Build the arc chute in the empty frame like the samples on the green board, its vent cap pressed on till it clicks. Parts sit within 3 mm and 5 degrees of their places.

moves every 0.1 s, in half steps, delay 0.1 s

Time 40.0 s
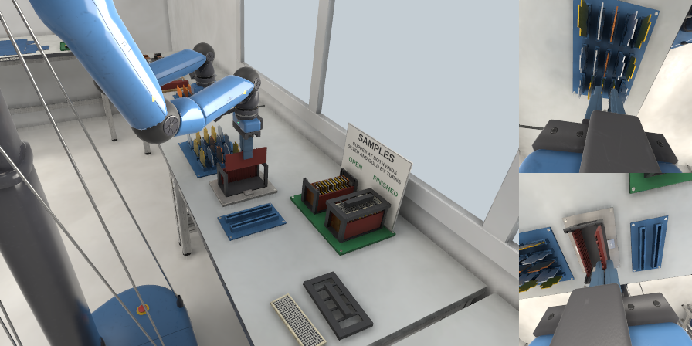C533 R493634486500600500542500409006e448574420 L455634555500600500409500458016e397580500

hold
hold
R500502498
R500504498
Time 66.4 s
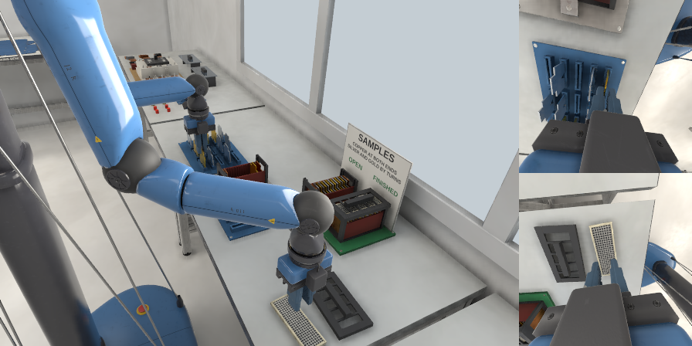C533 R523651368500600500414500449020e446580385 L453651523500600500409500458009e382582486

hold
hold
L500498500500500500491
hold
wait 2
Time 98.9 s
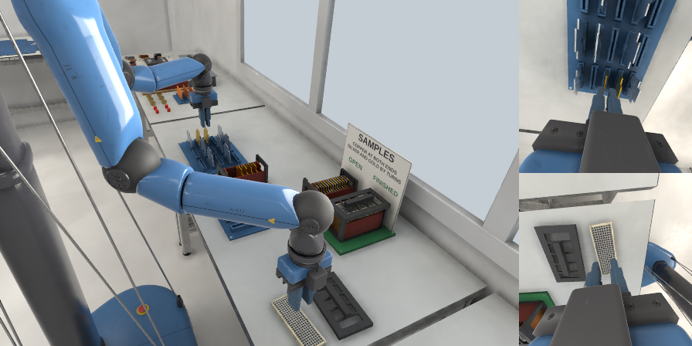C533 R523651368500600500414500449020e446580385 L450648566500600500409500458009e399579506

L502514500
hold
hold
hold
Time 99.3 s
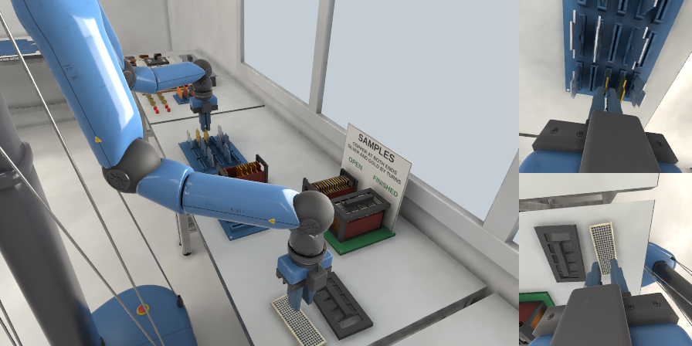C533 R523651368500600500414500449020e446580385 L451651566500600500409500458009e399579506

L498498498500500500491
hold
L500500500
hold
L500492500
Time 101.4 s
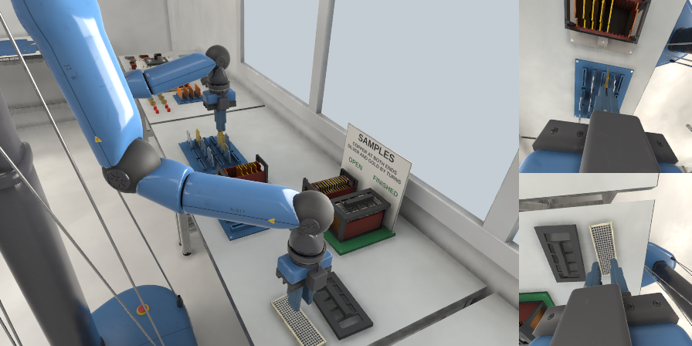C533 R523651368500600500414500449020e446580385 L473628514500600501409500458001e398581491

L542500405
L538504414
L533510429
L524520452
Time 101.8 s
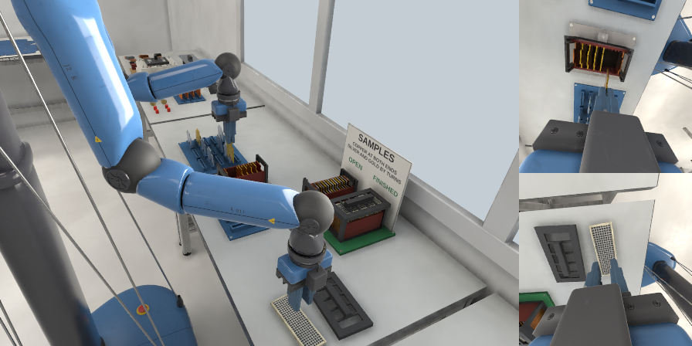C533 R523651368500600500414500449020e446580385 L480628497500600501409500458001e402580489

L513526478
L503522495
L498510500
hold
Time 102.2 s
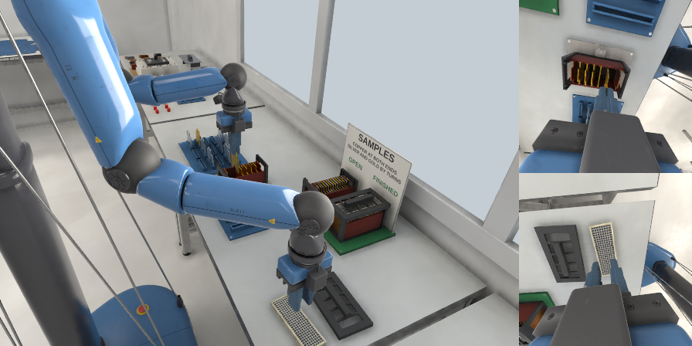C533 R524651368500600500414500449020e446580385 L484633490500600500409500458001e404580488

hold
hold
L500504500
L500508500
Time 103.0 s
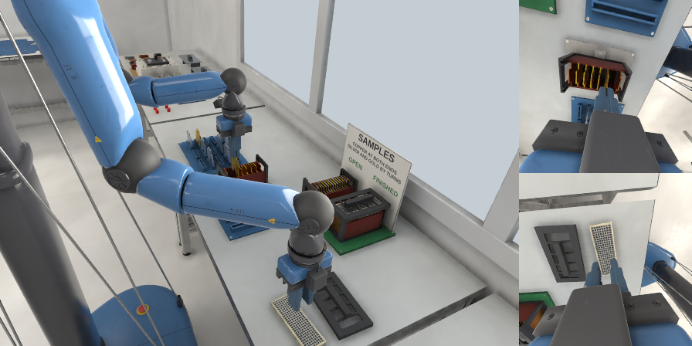C533 R523651368500600500414500449020e446580385 L484637490500600500409500458001e404580487

L500540500
L500546500
L500540500
L500530500
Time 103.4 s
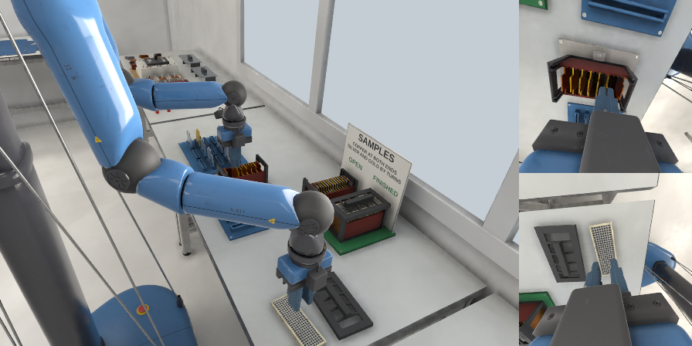C533 R523651368500600500414500449020e446580385 L484646490500600500409500458001e404580488

L498516500
hold
hold
L500500500500500502510
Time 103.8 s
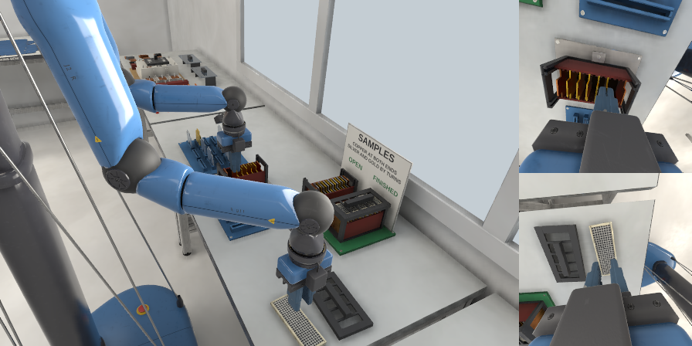C533 R523651368500600500414500449020e446580385 L484649490500600500409500458001e404580488

L500500500500500502508
hold
hold
hold
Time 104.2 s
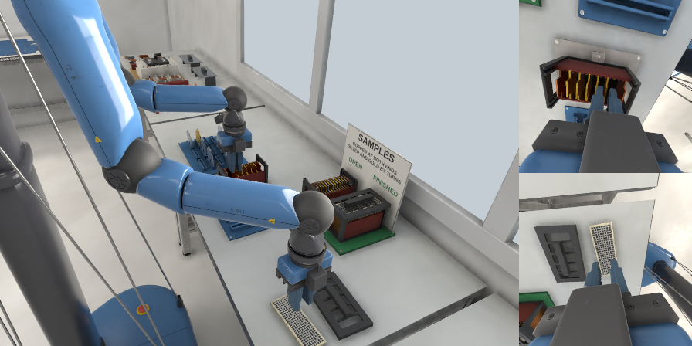C533 R523651368500600500414500449020e446580385 L484649490499600500409500458010e405579488

hold
L500490502
L497474504
L488468518
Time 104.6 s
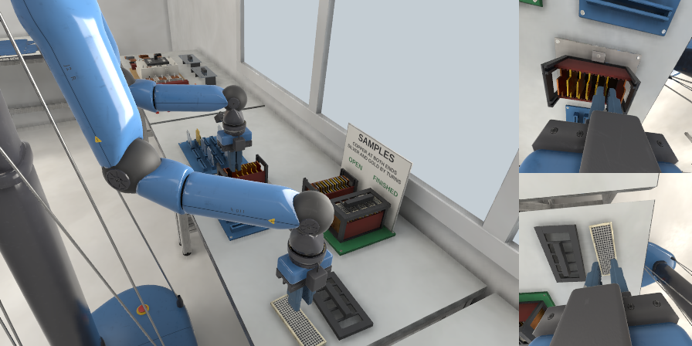C533 R523651368500600500414500449020e446580385 L484647490500600500409500458009e405580488

L472474545
L459484571
L451494588
L446500593
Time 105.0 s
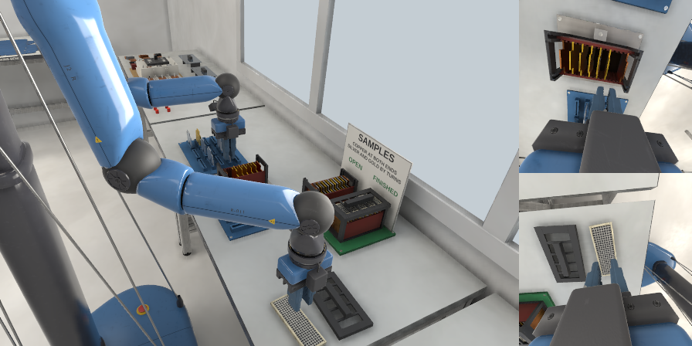C533 R523651368500600500414500449020e446580385 L476642504500600500409500458009e397581490

L444500593
L446500593
L448500593
L448500593
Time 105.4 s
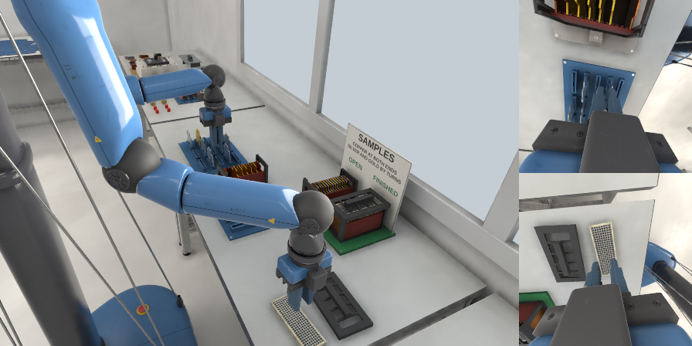C533 R523651368500600500414500449020e446580385 L465642522500600499409500458009e392582491

L446500593
L446500595
L446500595
L448500593
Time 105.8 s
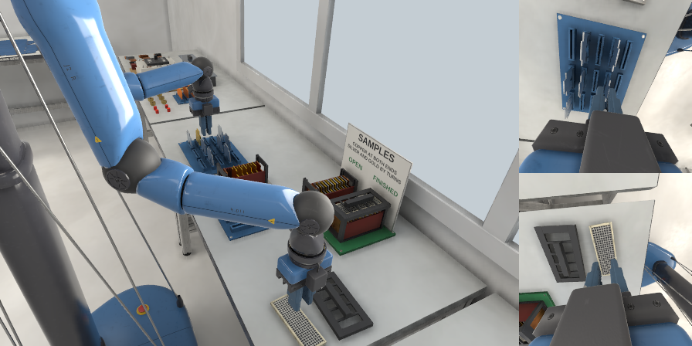C533 R523651368500600500414500449020e446580385 L453642543500600499409500458009e391582493

L452500592
L464512576
L478532548
L488538526
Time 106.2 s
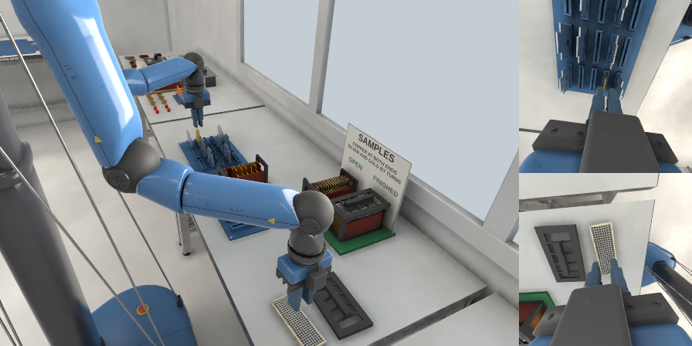C533 R523651368500600500414500449020e446580385 L444644560500600500409500458009e393581499

L496532509
L500520502
L500508498
hold
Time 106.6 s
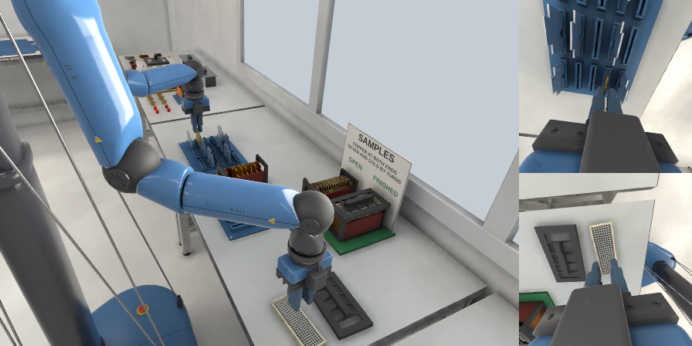C533 R523651368500600500414500449020e446580385 L443651563499600500409499458009e394580501

L500500500
hold
L500500500500500500491
hold
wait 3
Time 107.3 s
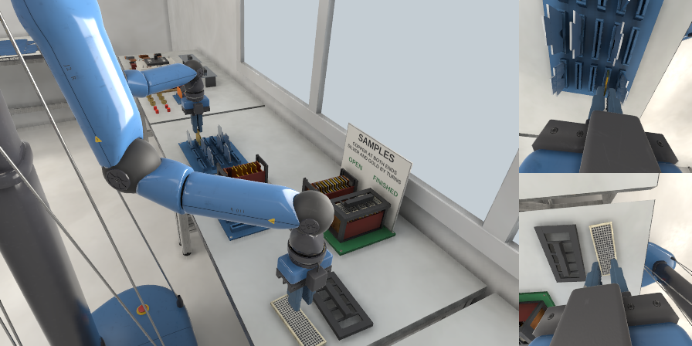C533 R523651368500600500414500449020e446580385 L443651562499600500409499458009e394580501

hold
L500490500
L500476500
L500452500
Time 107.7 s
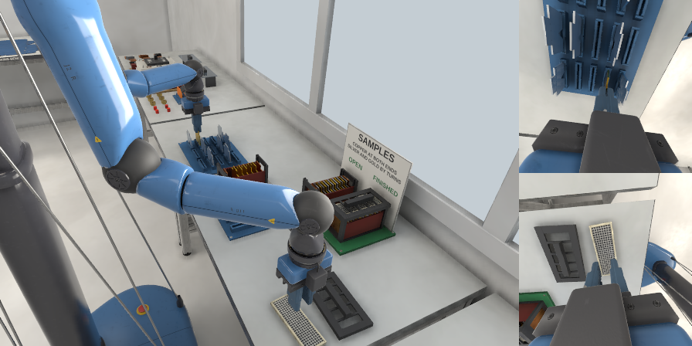C533 R523651368500600500414500449020e446580385 L443650562499600500409500458001e394580500

L502426498
L509414486
L518420461
L529442437
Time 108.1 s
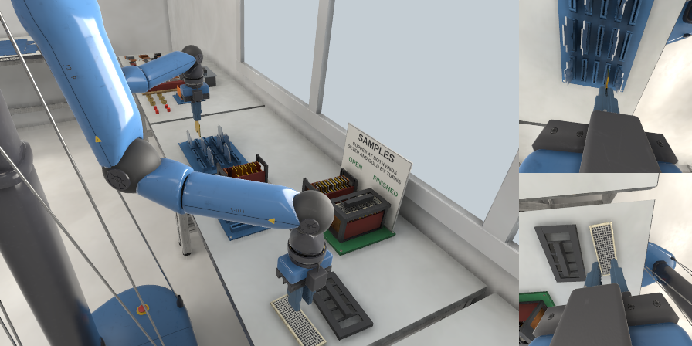C533 R523651368500600500414500449020e446580385 L444636561500600500409500458001e393581499

L539472420
L545492411
L548498408
L546500407498500498500
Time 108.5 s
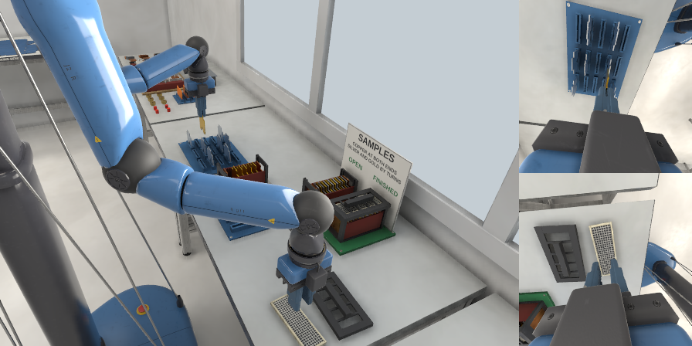C533 R523651368500600500414500449020e446580385 L452628545499600501409500458001e392581494

L546500407
L546502407
L548500408
L548500408
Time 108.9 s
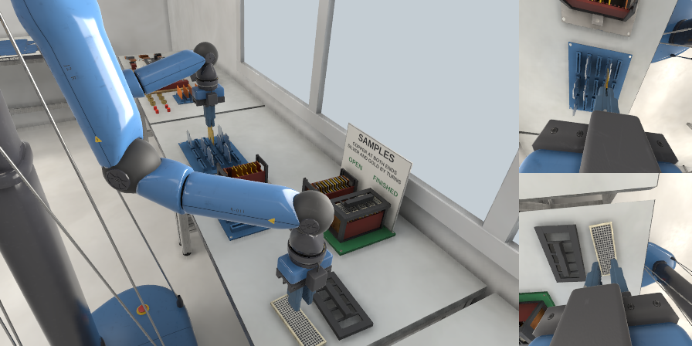C533 R523651368500600500414500449020e446580385 L462628525500600501409500458001e391582490

L545500409
L546502407
L546500407
L542502415
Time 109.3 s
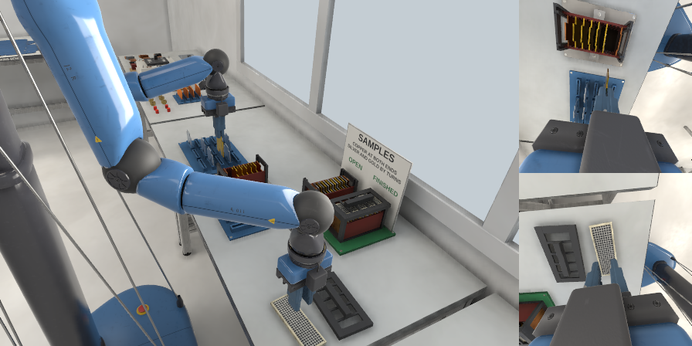C533 R523651368500600500414500449020e446580385 L472628505500600501409500458001e394581489

L535510428
L525518448
L512526474
L504524493
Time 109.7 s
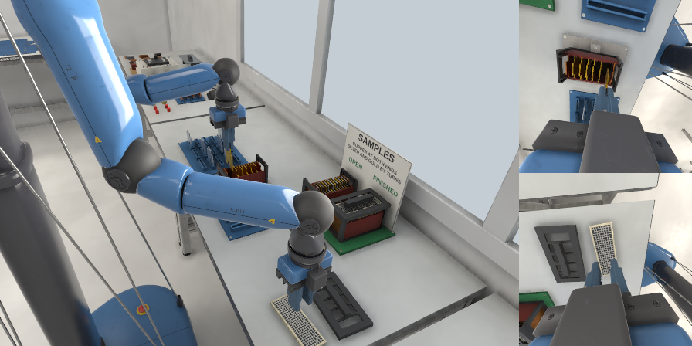C533 R524651368500600500414500449020e446580385 L479630489500600500409500458001e400581487

hold
hold
hold
hold
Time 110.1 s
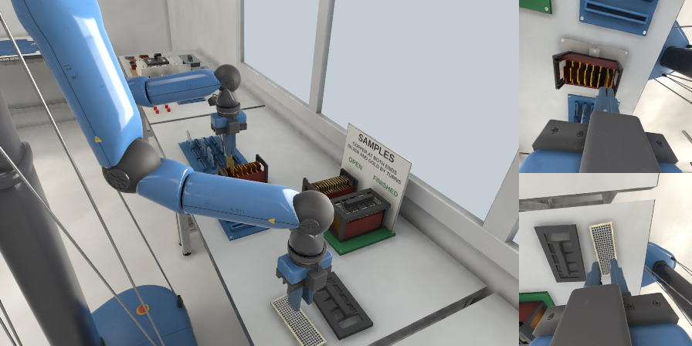C533 R523651368500600500414500449020e446580385 L480633488500600500409500458001e400580487

L500504500
L500508500
L500510500
L500514500
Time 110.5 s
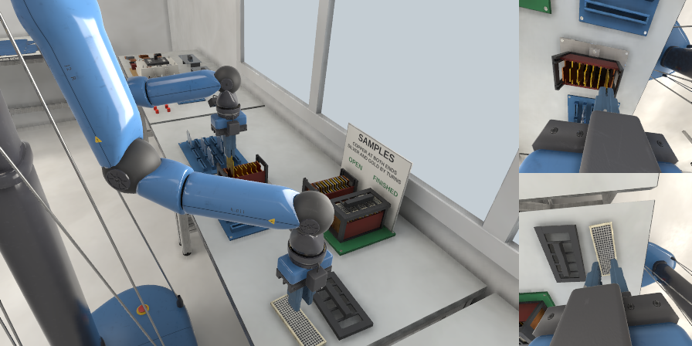C533 R523651368500600500414500449020e446580385 L480635488500600500409500458001e400581487

L500522500
L500530500
L500540500
L500546500
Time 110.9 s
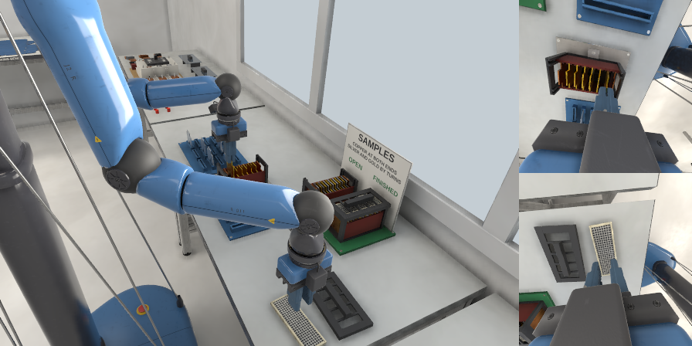C533 R523651368500600500414500449020e446580385 L480640488500600500409500458001e400580487

L500540500
L500530500
L500514500
hold
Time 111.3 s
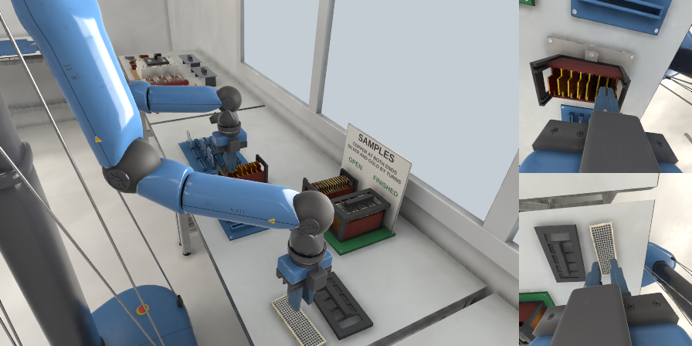C533 R523651368500600500414500449020e446580385 L480648488500600500409500458001e401580487

hold
L498500500500500500510
L498500500500500500508
hold
hold
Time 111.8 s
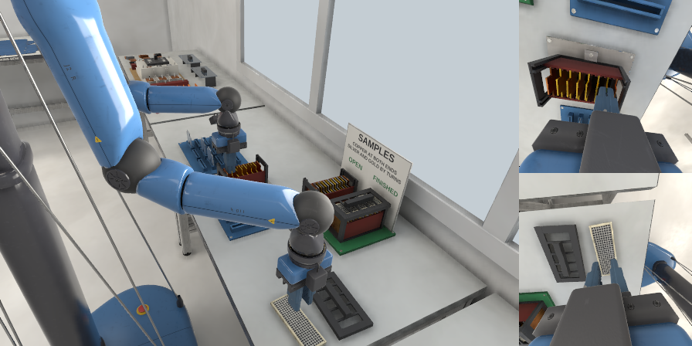C533 R523651368500600500414500449020e446580385 L480649488500600500409500458008e400580487

L500496500
L500484502
L500472510
L497472536
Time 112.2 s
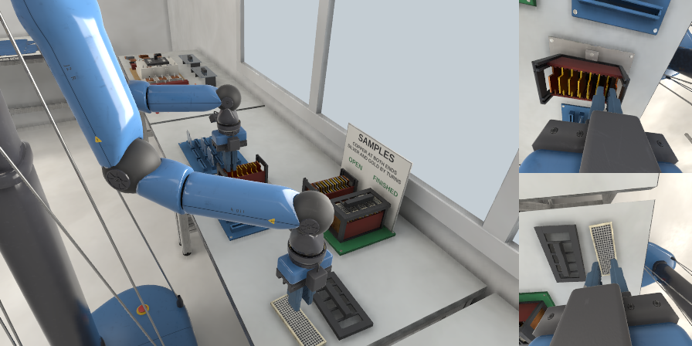C533 R523651368500600500414500449020e446580385 L480646489500600500409500458009e400580487

L495478564
L494490589
L495496601
L493500605
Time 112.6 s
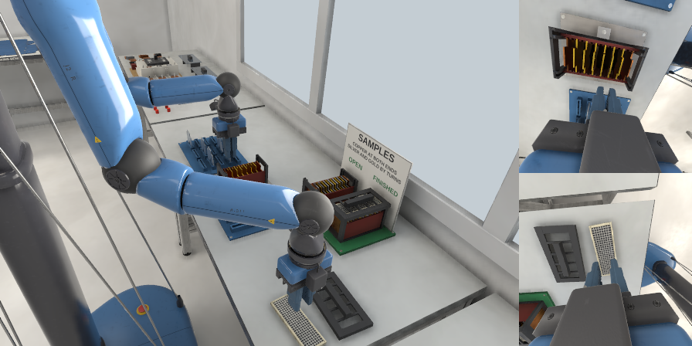C533 R523651368500600500414500449020e446580385 L479642504500600500409500458009e400580489

L489500604
L482500596
L478504585
L480522559
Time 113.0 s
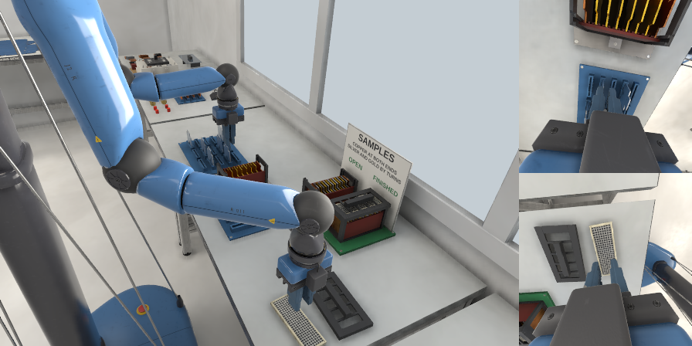C533 R524651368500600500414500449020e446580385 L476643526500600499409500458009e402580494

L485538532
L493536513
L499526504
L500514500
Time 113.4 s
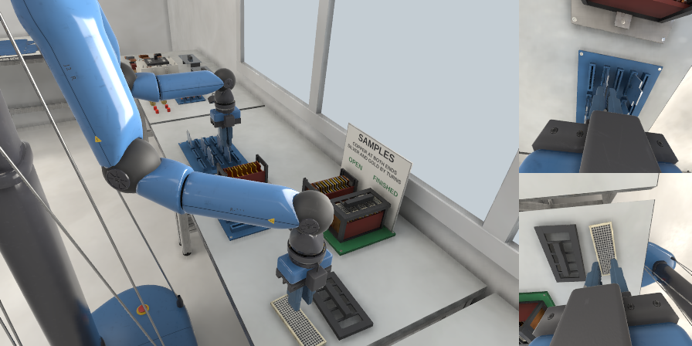C533 R523651368500600500414500449020e446580385 L474650533500600500409500458009e403579497

hold
hold
hold
L500498500500502500491
hold
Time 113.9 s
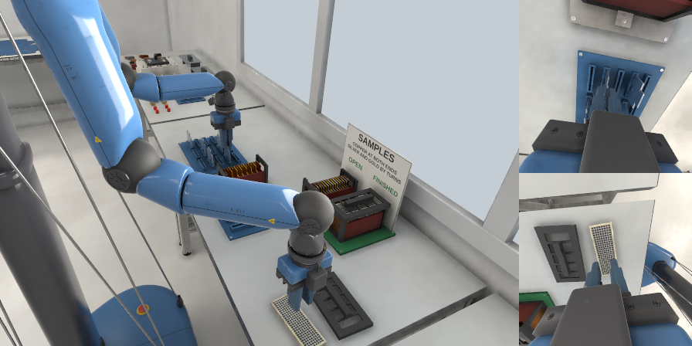C533 R523651368500600500414500449020e446580385 L474651533500600500409500458009e403579497

hold
L500500498
hold
L498500500
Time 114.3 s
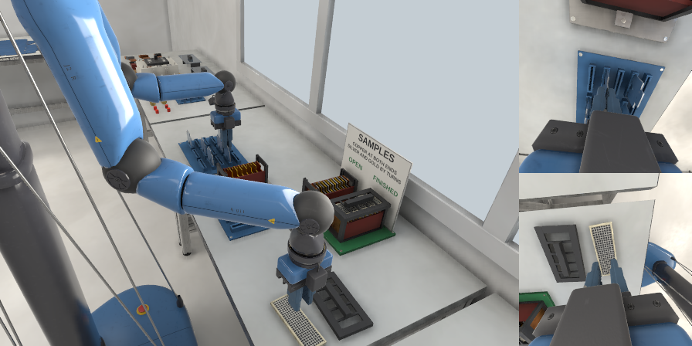C533 R523651368500600500414500449020e446580385 L474651532500600500409500459002e403579497

L498490500
L498472500
L500446498
L503416496
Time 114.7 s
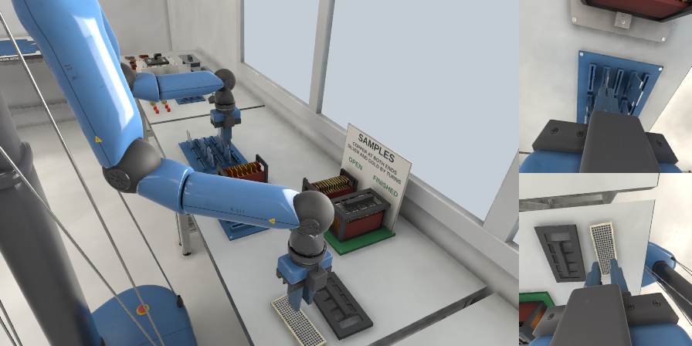C533 R524651368500600500414500449020e446580385 L474646532500600500409500459001e402580496

L518408481
L539424457
L558450436500500502500
L571478425
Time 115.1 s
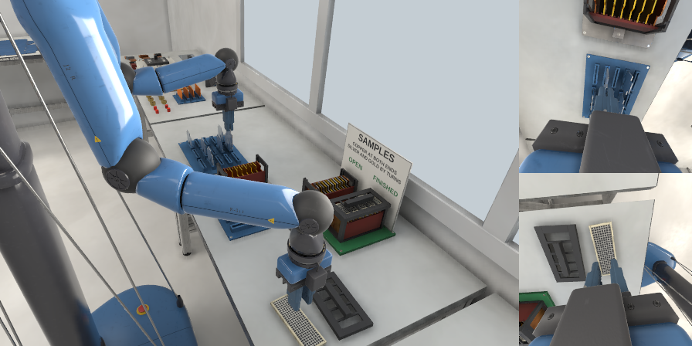C533 R523651368500600500414500449020e446580385 L478631528500600500409500459001e405579496

L574496419
L571500415
L560502416
L544508423
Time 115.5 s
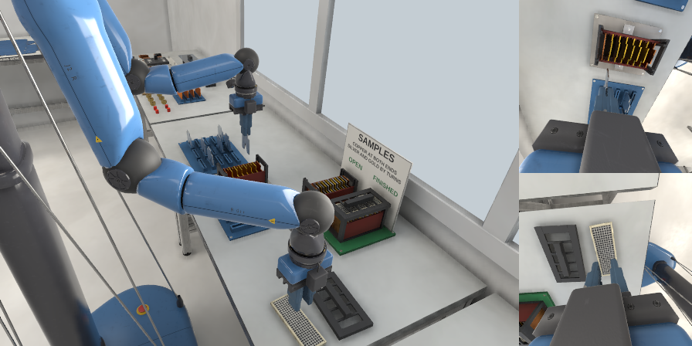C533 R524651368500600500414500449020e446580385 L493628510499600500409499459001e416576494

L528516444
L514526472
L504526493
hold
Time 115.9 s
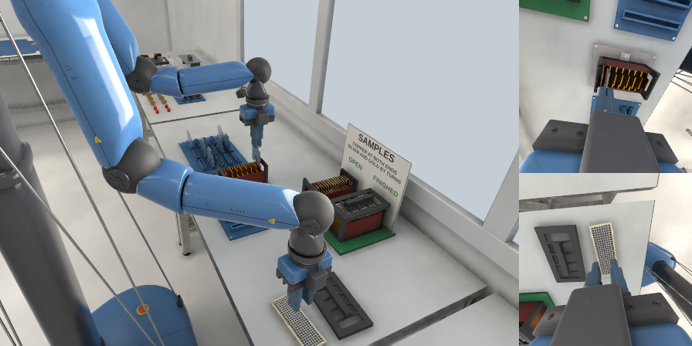C533 R523651368500600500414500449020e446580385 L500632498499600500409500459001e421574490

L500502502
hold
hold
L498502498
